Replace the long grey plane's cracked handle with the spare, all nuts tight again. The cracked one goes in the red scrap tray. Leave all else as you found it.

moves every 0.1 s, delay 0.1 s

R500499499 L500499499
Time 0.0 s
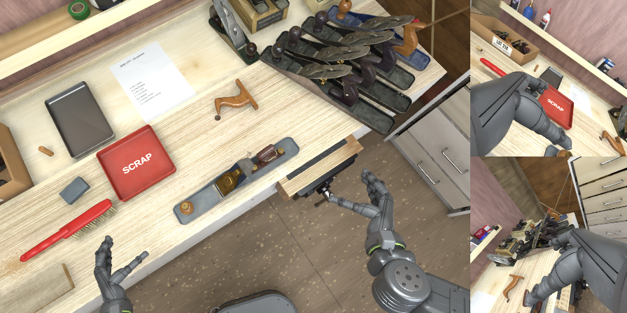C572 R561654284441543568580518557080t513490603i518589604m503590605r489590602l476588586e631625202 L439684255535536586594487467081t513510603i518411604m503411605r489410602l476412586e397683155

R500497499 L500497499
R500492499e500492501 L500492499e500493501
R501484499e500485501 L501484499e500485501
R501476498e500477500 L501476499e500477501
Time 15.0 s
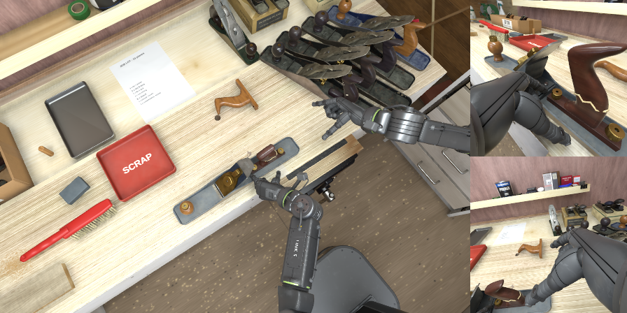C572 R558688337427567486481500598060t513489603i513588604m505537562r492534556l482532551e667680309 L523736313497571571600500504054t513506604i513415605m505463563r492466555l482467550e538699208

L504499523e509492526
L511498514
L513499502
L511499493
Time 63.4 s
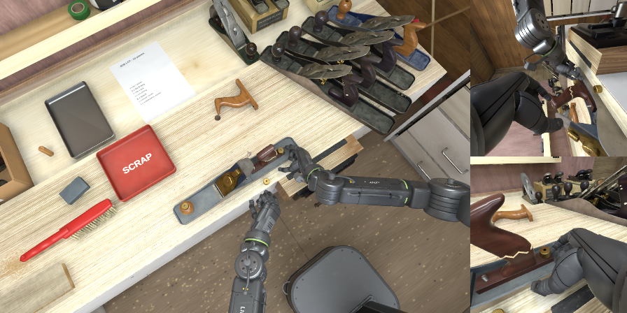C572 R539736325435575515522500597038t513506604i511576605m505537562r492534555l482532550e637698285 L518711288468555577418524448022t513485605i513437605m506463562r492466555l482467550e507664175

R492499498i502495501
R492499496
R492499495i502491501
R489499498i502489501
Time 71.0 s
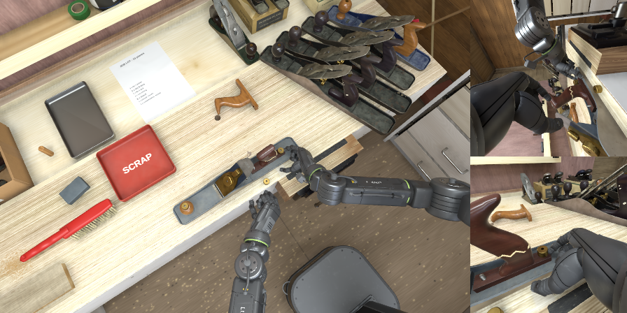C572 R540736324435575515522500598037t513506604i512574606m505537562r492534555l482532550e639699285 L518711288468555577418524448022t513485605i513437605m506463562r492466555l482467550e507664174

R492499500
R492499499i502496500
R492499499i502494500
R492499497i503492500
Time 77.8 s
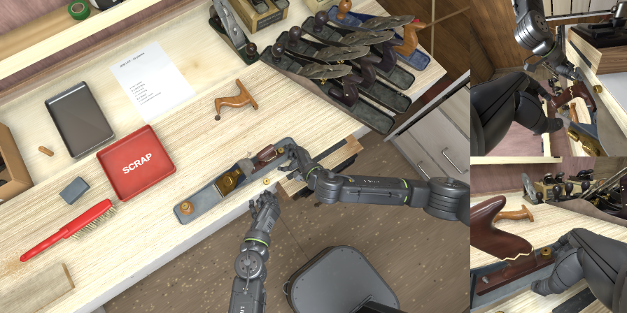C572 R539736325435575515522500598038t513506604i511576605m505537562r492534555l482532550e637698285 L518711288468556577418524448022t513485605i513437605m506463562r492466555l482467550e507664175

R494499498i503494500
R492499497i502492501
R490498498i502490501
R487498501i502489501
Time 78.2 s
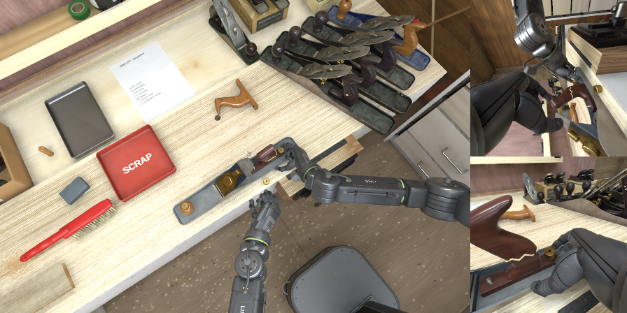C572 R537736325435575515522500598040t513505604i512579604m505537562r492534555l482532550e635697285 L518711289468556577418524448022t513485605i513437605m506463562r492466555l482467550e507664175

R486498506i501488501
R492499509i501489501
R502499512
R517499512i499503500
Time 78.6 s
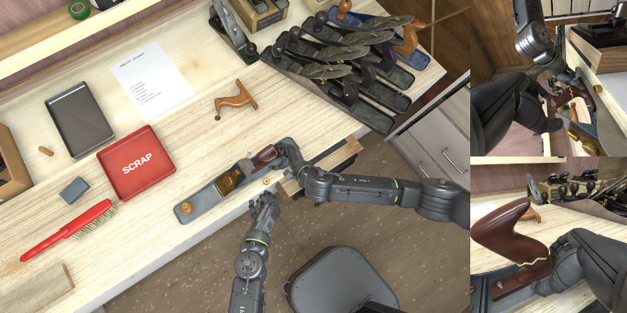C572 R532736327435575514521500598034t513505604i514568605m505537562r492534555l482532550e630695284 L518711288468555577418524448022t513485605i513437605m506463562r492466555l482467550e507664174

R529499509i498506500e527506512
R532499500
R527500490
R510499485i500501500
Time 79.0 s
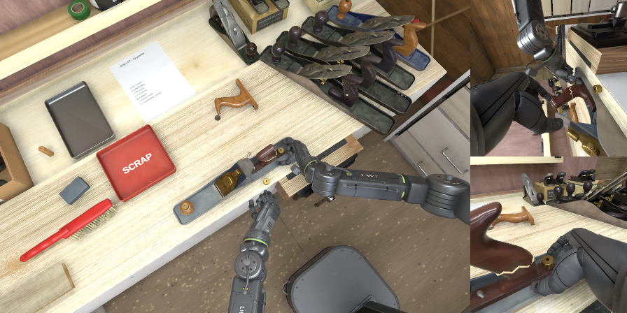C572 R539736330435575514521500598036t513506604i513572606m505537562r492534555l482532550e637697287 L518711288468556577418524448022t513485605i513437605m506463562r492466555l482467550e507664175

R496500485
R488499490
R489500495
R492499498
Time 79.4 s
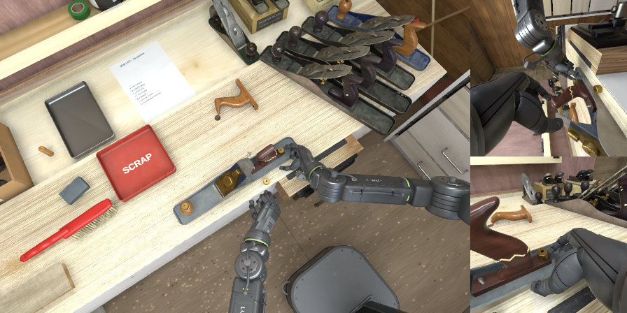C572 R540736325435575514521500598037t513505604i512573606m505537562r492534555l482532550e638698286 L518711288468555577418524448022t513485605i513437605m506463562r492466555l482467550e507664174

R494499498
R494499498i502496500
R493499498i503494500
R491499497i503493500
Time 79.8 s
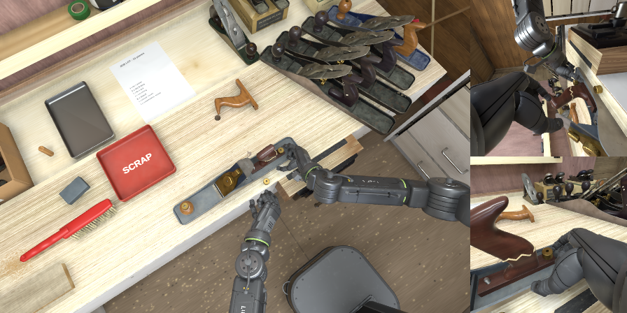C572 R538736325435575515522500598039t513505604i511578605m505537562r492534555l482532550e636698285 L518711289468556577418524448022t513485605i513437605m506463562r492466555l482467550e507664175

R490499497i503491501
R487499501i502489501
R487498506i501488501
R492498510i500489501
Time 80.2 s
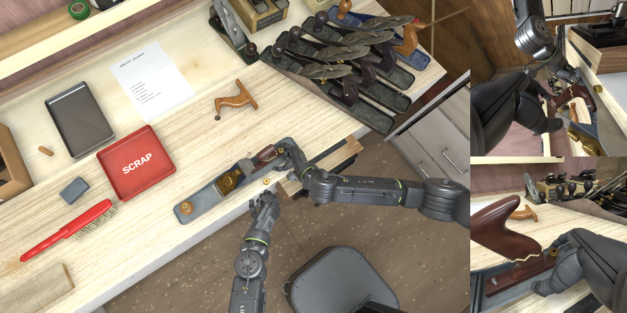C572 R534736325435575515522500598039t513505604i514577605m505537562r492534555l482532550e633697284 L518711289468556577418524448022t513485605i513437605m506463562r492466555l482467550e507664174

R502499512
R517499512i499503500e514500510
R529499509i499506500
R532499500
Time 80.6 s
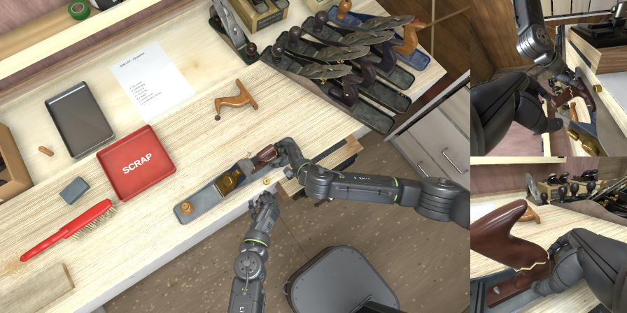C572 R533736329435575514521500598034t513506604i514567606m505537562r492534555l482532550e631695285 L518711288468555577418524448022t513485605i513437605m506463562r492466555l482467550e507664174

R526500490
R510499485
R496500486
R488499490
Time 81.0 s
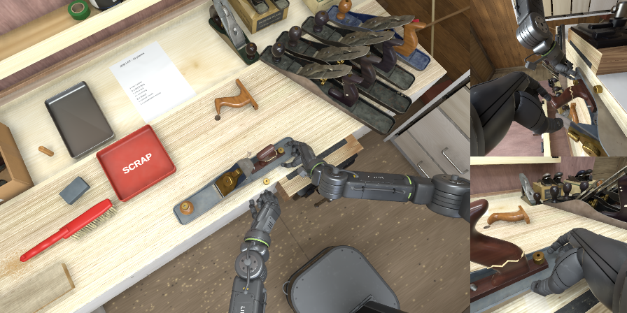C572 R542736327435575514521500598036t513506604i513573606m505537562r492534555l482532550e640698287 L518711288468555577418524448022t513485605i513437605m506463562r492466555l482467550e507664174

R489500495
R492499497
R494499498
R494499498i501496500
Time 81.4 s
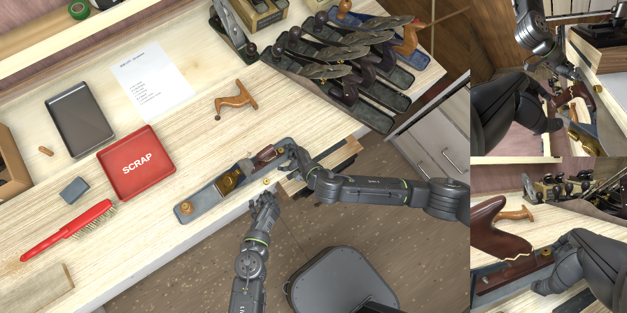C572 R539736325435575515522500598038t513506604i511577605m505537562r492534555l482532550e637698285 L518711288468556577418524448022t513485605i513437605m506463562r492466555l482467550e507664175

R493499498i502494500
R491499497i502492501
R490499498i502491501
R487499502i502488501
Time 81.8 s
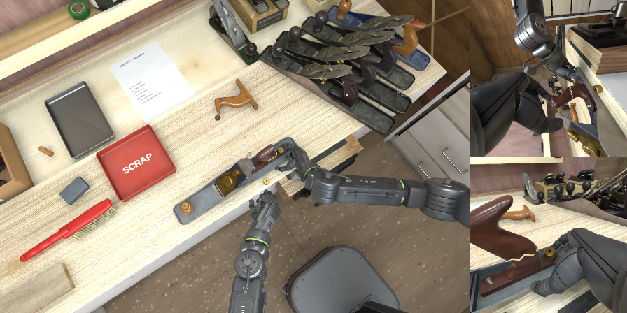C572 R537736325435575515522500598040t513505604i511580604m505537562r492534555l482532550e635697284 L518711289468556577418524448022t513485605i513437605m506463562r492466555l482467550e507664175

R486498506i501488501
R492498509i501489501
R502499511i501493500
R517499512i499503500e515501510
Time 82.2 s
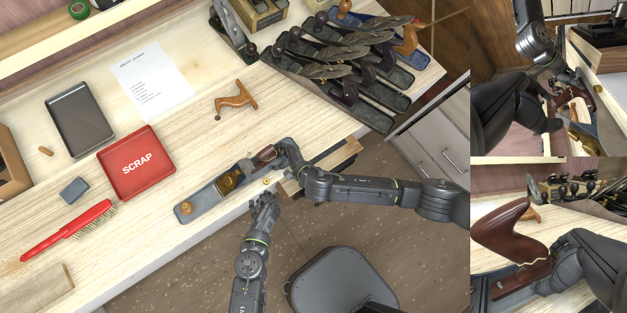C572 R532736327435575514521500598034t513505604i513568605m505537562r492534555l482532550e630695284 L518711288468555577418524448022t513485605i513437605m506463562r492466555l482467550e507664174

R529499510i499506500e527505512
R532499500e531509509
R526499490e526510503
R510499485i500501500e510506497
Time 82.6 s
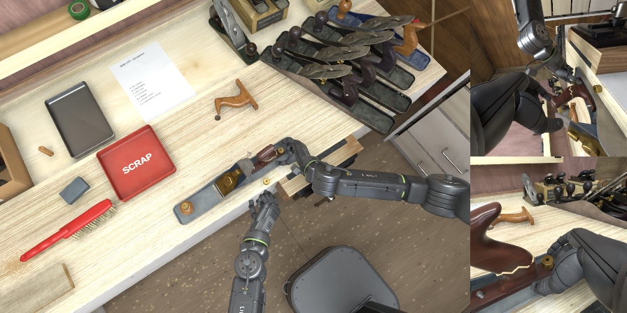C572 R539736330435575514521500598036t513506604i513572606m505537562r492534555l482532550e637697287 L518711288468556577418524448022t513485605i513437605m506463562r492466555l482467550e507664175

R496500486e495502494
R488500490e487498494
R489500494
R492499497
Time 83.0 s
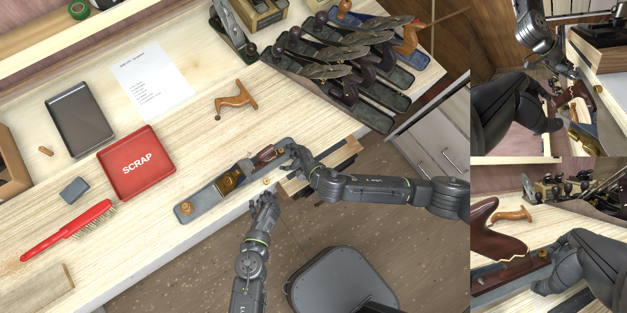C572 R540736325435575514521500598037t513505604i513573605m505537562r492534555l482532550e638698286 L518711288468555577418524448022t513485605i513437605m506463562r492466555l482467550e507664174

R494499498
R494499498
R493499498i502494501
R491499498i502493501
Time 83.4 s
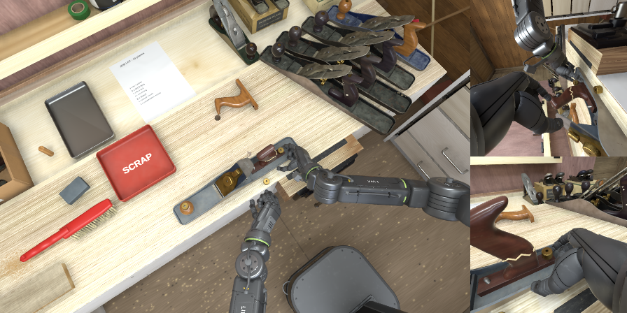C572 R538736325435575515522500598039t513505604i511578605m505537562r492534555l482532550e636698285 L518711289468555577418524448022t513485605i513437605m506463562r492466555l482467550e507664175

R489499498i502491501
R487499501i503489501
R487498506i502488500
R492498509i501489500
